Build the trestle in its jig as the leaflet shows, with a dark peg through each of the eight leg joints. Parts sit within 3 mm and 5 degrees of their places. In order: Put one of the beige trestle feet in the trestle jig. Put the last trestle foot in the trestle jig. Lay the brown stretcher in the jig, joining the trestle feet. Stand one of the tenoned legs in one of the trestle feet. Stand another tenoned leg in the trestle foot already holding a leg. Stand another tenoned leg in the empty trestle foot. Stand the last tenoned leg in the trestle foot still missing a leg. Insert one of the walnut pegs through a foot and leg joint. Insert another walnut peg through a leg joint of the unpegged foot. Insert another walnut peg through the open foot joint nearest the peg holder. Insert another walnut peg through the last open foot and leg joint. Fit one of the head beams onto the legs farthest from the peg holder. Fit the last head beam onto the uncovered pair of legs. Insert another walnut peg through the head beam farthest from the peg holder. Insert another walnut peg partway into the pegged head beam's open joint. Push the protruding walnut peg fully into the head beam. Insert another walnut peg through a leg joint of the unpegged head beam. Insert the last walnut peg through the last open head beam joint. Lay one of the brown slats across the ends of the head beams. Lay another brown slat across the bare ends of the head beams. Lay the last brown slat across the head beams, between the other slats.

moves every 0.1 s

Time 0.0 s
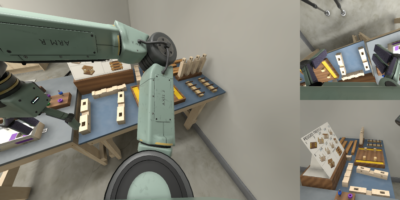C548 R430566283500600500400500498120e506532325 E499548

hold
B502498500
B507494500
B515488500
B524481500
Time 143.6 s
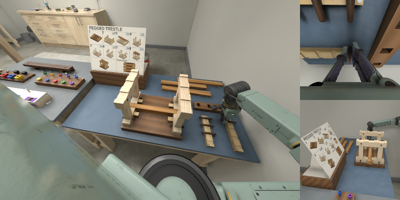C549 R615632326530595495517500598011e599562240 E531549

R500486500
R499472500500501500500
R496454501500504500500e497481502
R493441503499507500500
R486436505499511500500
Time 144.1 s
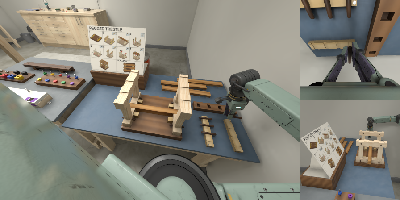C549 R613615327530595493523500597011e598554240 E531549

R480438506499516500500
R472441509500523500500
R466445511500528500500
R461455512500531500500
R459462513499533500500
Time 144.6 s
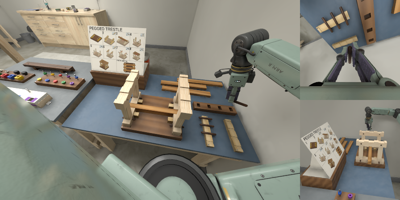C549 R598585331525595482560500580011e592538253 E531549

R459470513499533500500
R459475513500533500500
R459480512500533500500
R459483513500533500500
R459487514500533500500
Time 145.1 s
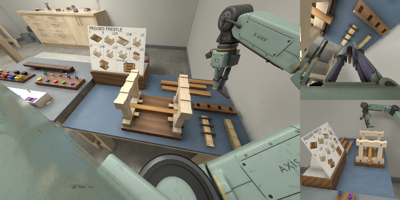C549 R577573338510595471595500533011e584529268 E531549

R459489513500533500500
R458491513500534500500e490496516
R459492513501534500500e493501515
R459494514501533501500e497506514
R458495514500534501500e498507514
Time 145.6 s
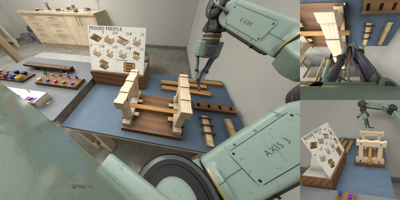C549 R555567345492595470597500474011e579526276 E531549

R458497514500534500500e500510514
R458498514500534500500e501512513
R458499514500533500500e501511511
R459499514500534500500e501510510
R459500514500534500500e501511510
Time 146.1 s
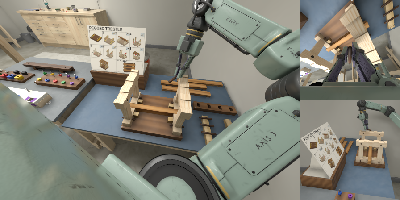C549 R533566352477595480565499424011e579532283 E531549

R459501514501534501500e500509510
R458502514501534501500e499509510
R459503514500534500500e498509512
R461508514500532500500e498516516
R463514513500531500500e498515515
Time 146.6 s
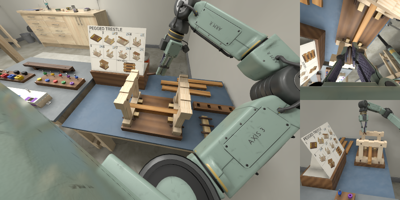C549 R512568360470595496512500401011e578537290 E531549

R469524511500526501500e499510509
R477529508501519501500e500505504
R488528504501510500500
R496522502500505500500
R500511500
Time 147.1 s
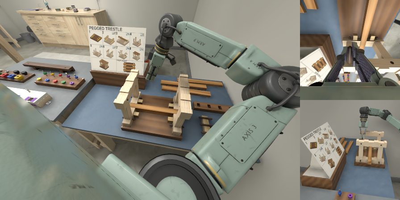C549 R502580363470595505483500402011e578541293 E531549

R501504500
hold
hold
R500500500
R499500500
R497500501
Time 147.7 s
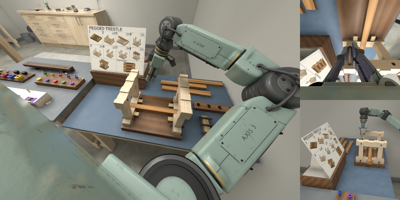C549 R502581363470595505482500402011e578541293 E531549

R496500501
R495500501
R495500501
R494500501
R494500501
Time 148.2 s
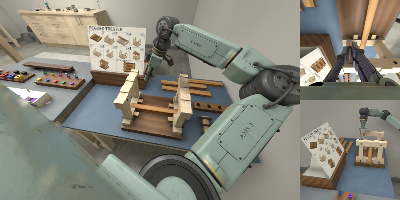C549 R499581364470595505482500402011e576540294 E531549

R494500501
R494500501
R494500501
R494500501
R494500501
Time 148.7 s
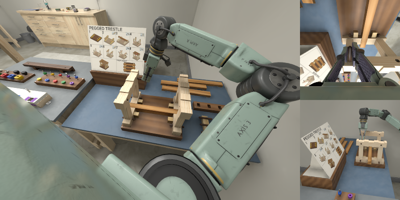C549 R496582364470595505482500402011e575540296 E531549

R494500501
R494499501
R494499501
R494500501
R494500501
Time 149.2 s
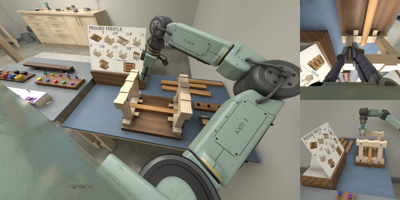C549 R493581365470595505482500402011e573539297 E531549

R494500501
R494500501
R494500501
R495500501
R497500501
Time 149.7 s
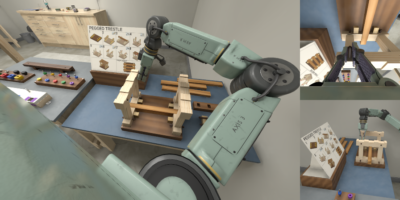C549 R490581365470595505482500402011e571539299 E531549

hold
hold
R500500500500500500510
R500500500500500500509
hold
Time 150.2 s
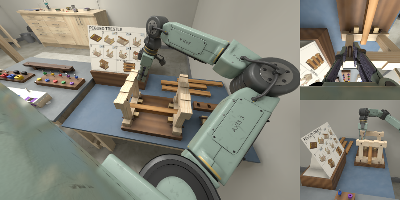C549 R490581365470595505482500402020e571539299 E531549

hold
hold
R507500499
R517500497
R523499496
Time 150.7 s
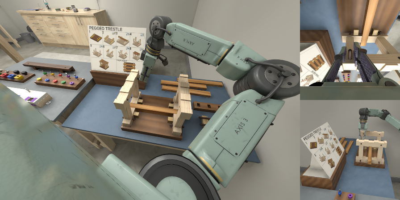C549 R494581365470595505482500402020e573539297 E531549

R524500496
R518502502
R510504508
R500503511
R493502509
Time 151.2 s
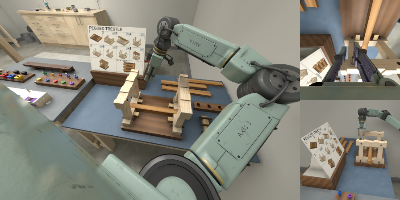C549 R499582367470595505483499402020e576541295 E531549

R489500506
R488499503e494501508
R489499502
R490500502
R494500501
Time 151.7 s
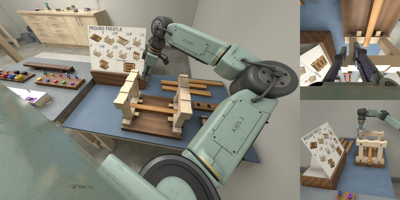C549 R494582369470595505482500402020e572541299 E531549

R498500500
hold
hold
R501490499
R504479497500500500514
R518473488
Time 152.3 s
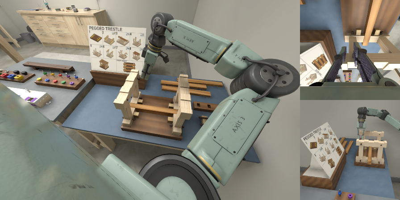C549 R494578368470595505482500402020e572539299 E531549

R534474478
R548479470
R554485466e531505456
R556490464e531511453
R557493463e528512451
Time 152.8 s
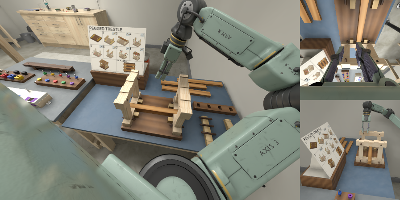C549 R518568353470595506482500402034e585539279 E531549

R557494462e523511451
R557495462e520513451
R559497462e517515452
R557500463e514517454
R558504463499500500500e510514451
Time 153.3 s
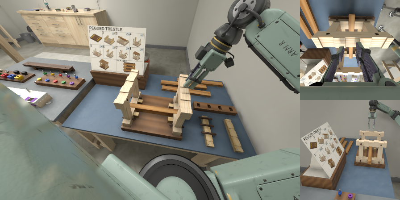C549 R547566334470595506482500402034e595546253 E531549

R557508463e504506447
R556515464e498498445
R554523465e497503450
R549532468e495505455
R544541471e496512461
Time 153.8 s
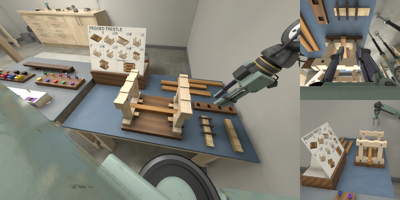C549 R575576316469595506482500402034e595549227 E531549

R538549476e498520468
R532557480e501530475
R522561486e501533480
R516562489e501535485
R510558493
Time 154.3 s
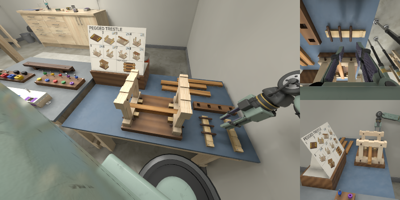C549 R590605306469595505482500402034e595564215 E531549

R505549497
R502536499
R501524499
R500512500
hold
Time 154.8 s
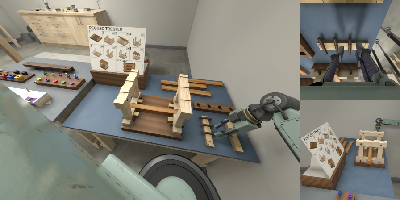C549 R591622305469595505482500402034e595572213 E531549

hold
hold
hold
R501512500500500500490
R501524500
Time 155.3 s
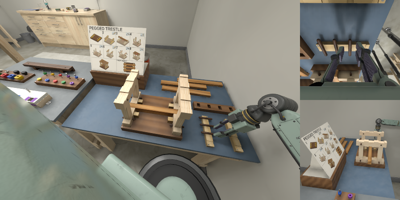C549 R592625305470595505482500402031e595573213 E531549

R501526500
R500520500501500500472
R500510499
R500503500
hold
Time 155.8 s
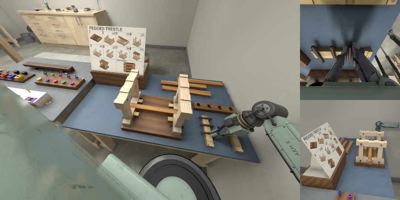C549 R592632305469595506482500402011e594577212 E531549

hold
hold
R500498500
R500485500
R499469500
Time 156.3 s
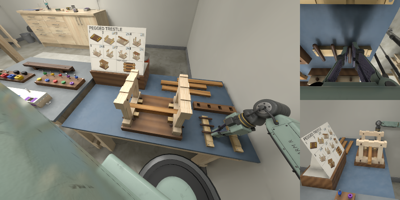C549 R592628305470595506482501402011e594576212 E531549

R497450500
R495439501e500471504
R491432502e499467506
R485432503e498465508
R478434503e497465510
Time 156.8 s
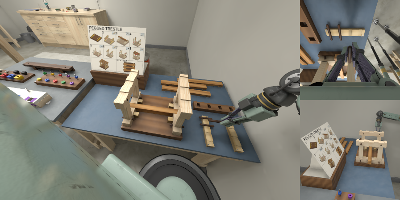C549 R587596306470595506482501402011e594560214 E531549

R472435505e496465511
R463441506e495466513
R455448508e494467514
R447459509e494471514
R441468510
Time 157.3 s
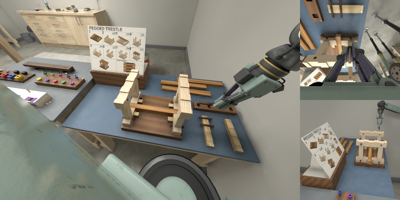C549 R565569310470595506482501402011e591543220 E531549

R436478511
R434488511e499486525
R432496511e506499536
R431500512500500501500e508503544
R431504512e503499548
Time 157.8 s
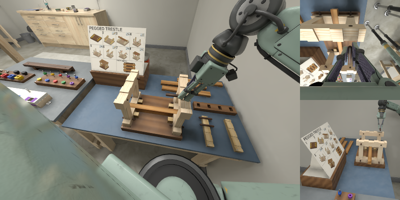C549 R530565315471595506482500402011e591536235 E531549

R430508512e499496551
R431513511e493490549
R435518511e491492550
R446526509e492500547
R459531508e494503537
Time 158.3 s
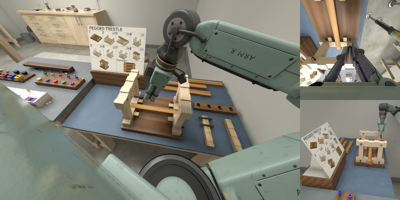C549 R499574320471595505482500402011e588532261 E531549

R476529504
R489522502
R497513501
hold
hold
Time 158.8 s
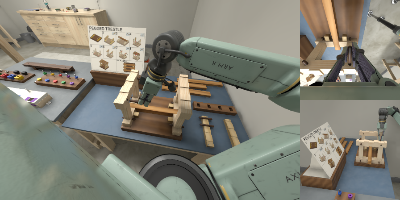C549 R494582321470595506482500402011e587533266 E531549

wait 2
R499500500
R497500500
R495500501
R494500501
R494500501
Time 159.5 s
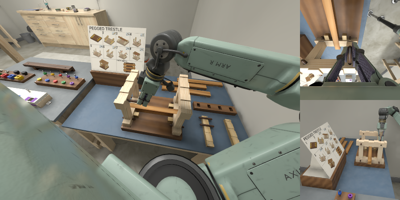C549 R493582322470595506482500402011e586532267 E531549

R494500501
R494500501
R494500501
R494500501
R494500501
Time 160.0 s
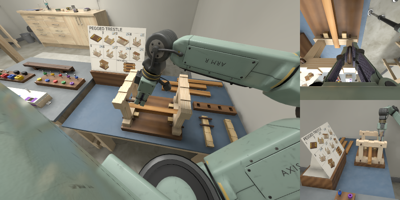C549 R490581322469595506482500402011e584531270 E531549

R494501501
R494501501e497500507
R494501501e497502509
R494501501e497501509
R494501501e497500508
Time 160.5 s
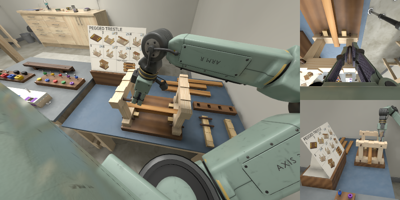C549 R487581323469595506482500402011e583530273 E531549

R494501501e497500508
R500500500500500500500
R502501500
hold
hold
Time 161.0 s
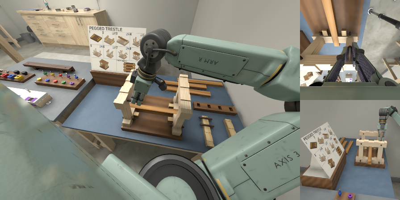C549 R486582323469595506482500402011e583531274 E531549

hold
hold
R500500500500500500513
hold
hold
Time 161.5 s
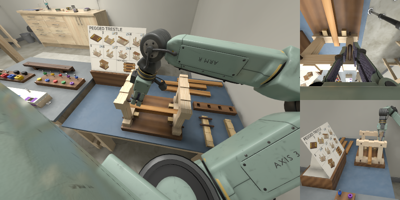C549 R486582323470595506482500402021e583531274 E531549

hold
hold
R501499500
R502499500
hold
hold
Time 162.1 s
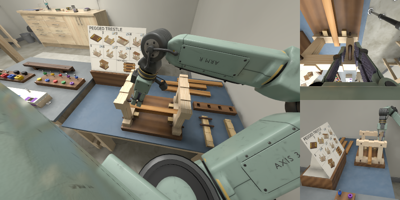C549 R487581323469595506482500402024e583531273 E531549

hold
R499491500500495499500
R498481501500490498540
R496479502500481496540e491509530
R494483503501472494540e487515541
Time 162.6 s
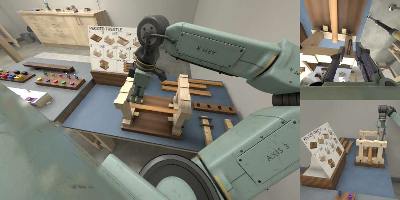C549 R486575323473596500502501400035e581532279 E531549

R493490505501467493540e483511541
R492494505502466493540e480504534
R492497504503466494540e481505530
R493499504504466494540e482506527
R493500505505465495540e482507526
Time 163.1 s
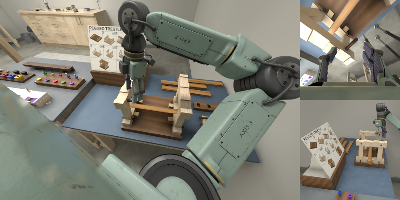C549 R482572326487599493560502420079e572536297 E531549

R492501505506466496539e484507522
R492503505506466496500e485506519
R493503505507466497500e487502513
R493503505506469498500
R494502504505474499500
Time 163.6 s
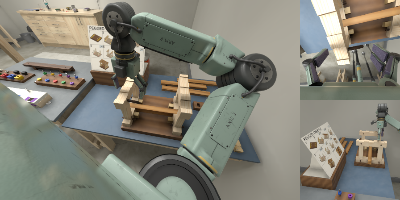C549 R478573328495600498594504467113e565539306 E531549

R496503503504481499500
R497503502503487500500
R499501501502494500500
hold
R500500500500500500500
